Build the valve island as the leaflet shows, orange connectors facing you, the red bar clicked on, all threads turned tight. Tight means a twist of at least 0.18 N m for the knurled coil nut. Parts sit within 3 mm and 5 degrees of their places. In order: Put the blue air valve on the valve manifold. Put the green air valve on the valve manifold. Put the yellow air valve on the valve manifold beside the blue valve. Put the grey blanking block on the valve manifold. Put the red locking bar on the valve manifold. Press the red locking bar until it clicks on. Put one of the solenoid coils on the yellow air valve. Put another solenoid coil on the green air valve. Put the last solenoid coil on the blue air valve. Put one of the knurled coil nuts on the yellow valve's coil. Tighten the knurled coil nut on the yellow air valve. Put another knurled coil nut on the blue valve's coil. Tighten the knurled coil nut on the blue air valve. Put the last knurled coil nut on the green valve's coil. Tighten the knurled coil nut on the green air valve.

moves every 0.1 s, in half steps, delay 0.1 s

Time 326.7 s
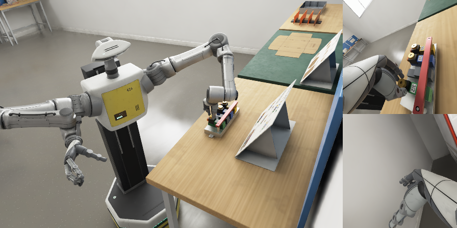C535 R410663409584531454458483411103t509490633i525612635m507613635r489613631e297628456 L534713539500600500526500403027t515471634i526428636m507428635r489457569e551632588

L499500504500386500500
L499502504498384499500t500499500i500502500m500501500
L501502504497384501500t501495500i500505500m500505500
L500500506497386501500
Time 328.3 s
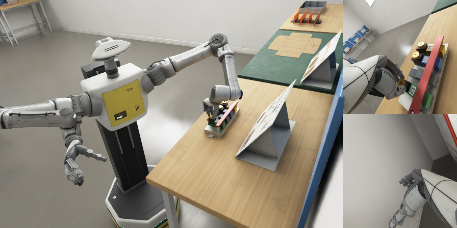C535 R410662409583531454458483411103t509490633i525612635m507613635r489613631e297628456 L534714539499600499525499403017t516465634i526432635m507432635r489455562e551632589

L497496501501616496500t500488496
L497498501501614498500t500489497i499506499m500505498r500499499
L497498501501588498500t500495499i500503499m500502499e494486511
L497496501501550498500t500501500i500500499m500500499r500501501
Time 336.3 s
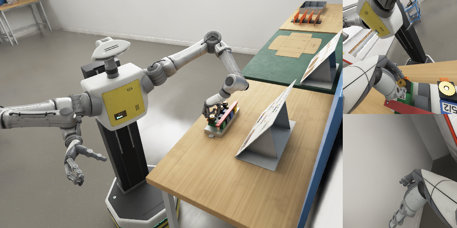C535 R410662410584531454458483411103t509490633i525612635m507613635r489613631e297627456 L534714540500600500600500510020t516466633i525431635m507429635r489456570e545636616

L498498499498570499500t503469487i498516495m499517493r500500497
L499498497498606499500t503469487m499518493r500500497
L498498499500616500500t503470487r500500497
L496498501501616498500t502473489i498512496m499516494r500500497e519488407
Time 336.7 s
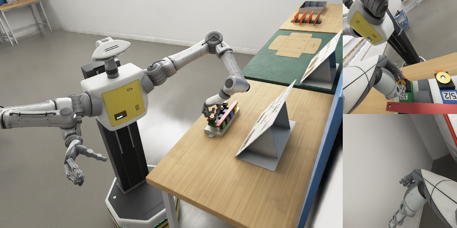C535 R410662409583531454458483411103t509490633i525612635m507613635r489613631e298628455 L534714539500600499596500472016t516464633i526434634m507430635r489456567e548635607

L496498501501616498500t502477491i498509497m500513495r500499497
L496498501501618498500t501482494i498506498m500510496r500499497
L496498501501618498500t500486495i499503499m500508497r500499497
L496498501501616498500t500489497i499502500m500506498r500499498e499480453
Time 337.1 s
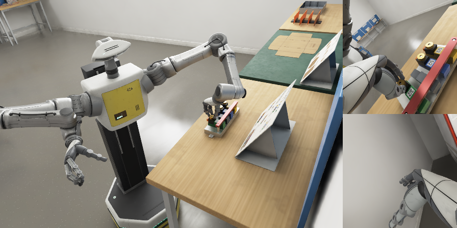C535 R410663409583531454458483411103t509490633i525612635m507613635r489613631e297627456 L534714539499600499545499411016t516465633i526435634m506431635r489456563e551633592

L495498502501616498500t500491497i499501499m500505498
L495498502501616496500t500489497i499502499m500506498r500498499
L495498502501616496500t500490497m500505498
L497498503503590499500t500495499i500501500m500502499r499500500
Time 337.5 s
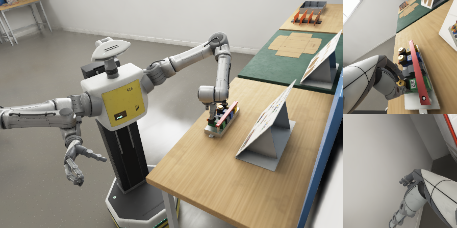C535 R410663409583531454458483411103t509490633i525612635m507613635r489613631e297627456 L534714539499600499465499406018t516466633i525434634m506431635r489454561e551629586

L496498505503552499500t500501500i500500501m500500501r500501501
L498498506500490500500m500499500e498494493
L499498504500432500500t500501500i500499500
L501498503500398500500m500499499
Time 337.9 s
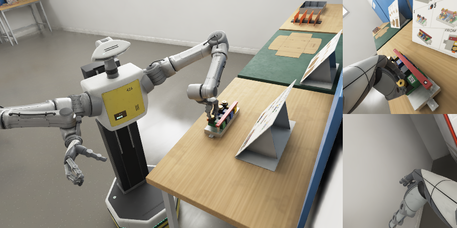C535 R409662410584531454458483411103t509490633i525612635m507613635r489613631e297627456 L534714539500600499435499424021t516468634i526432635m506430635r489454561e550628587

L502498501500388500500t500501500i500499499m500498500
L501498503500386500500i500499499e504516512
L501498504499386502500
L501498504499386502500t500501500i500499500r500501500
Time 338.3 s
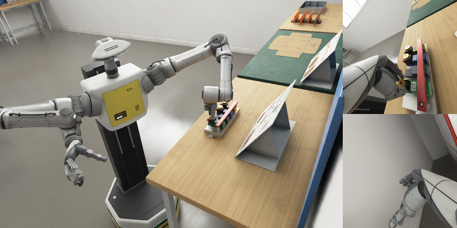C535 R410663409584531454458483411103t509490633i525612635m507613635r489613631e297627456 L534714539501600500506500400024t515469634i526431634m506428635r489454561e551631587

L501500504499386502500r500501501
L501502504499386502500t500501500i500499501r500501503e491508563
L501502504497386501500t500501501i500497501r500502510
L499500504498386499500t500497501i500501501m500503501r500501509
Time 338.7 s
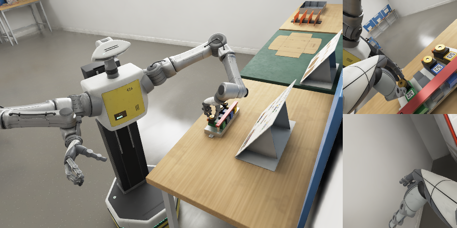C535 R410662410584531454458483411103t509490633i525612635m507613635r489613631e297628456 L534714539500600501577500436025t515470634i526430635m506428635r489455562e551634598

L498500506497386501500t500496500i500502500m500502500
L499498504497412501500t500499500i500501500m501500500
L499498504497452501500t500499500i500502500m500501500
L497498501498512499500t501490497i499505499m500506498r500500498
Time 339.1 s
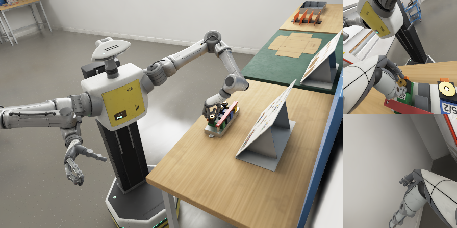C535 R410662410584531454458483411103t509490633i525612635m507613635r489613631e297627456 L534714540500600501600500507022t516468634i526430635m507429635r489456571e546635615

L498500499498570499500t502481494i499510497m499510496r500500497
L499500497498606499500t502478492i499510496m500511495r500500497e529492409
L499498497500616500500t501481494i499508497m500509496r500500497
L496496499501616498500t501482494m500509497r500500497
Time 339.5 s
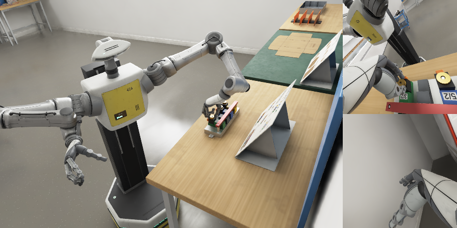C535 R410662409583531454458483411103t509490633i525612635m507613635r489613631e298627455 L534714540500600499596500472017t516465633i526433635m506431635r489456569e549635607

L496498501501616498500t501482494i498508498r500500497
L496498501501618498500t501482494r500500497e508486429
L497498501501618498500t501483494i499507498m500508497r500499497
L496498501501616498500t501484495r500499497
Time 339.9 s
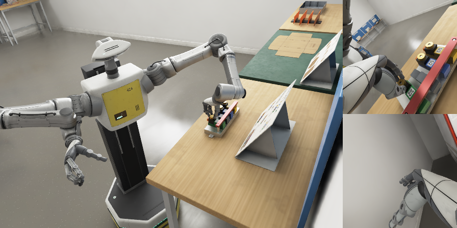C535 R410662409583531454458483411103t509490633i525612635m507613635r489613631e297628456 L534714539500600499545499411017t516465634i525433635m507431635r489456565e551633592

L496498501501616498500t501485495i499506498m500507497e497482465
L497496501501616498500t501486496m500507498r500499498
L497498503501616498500t500487496i499505498m500506498
L497498503501590498500t500494498i500502499m500503499
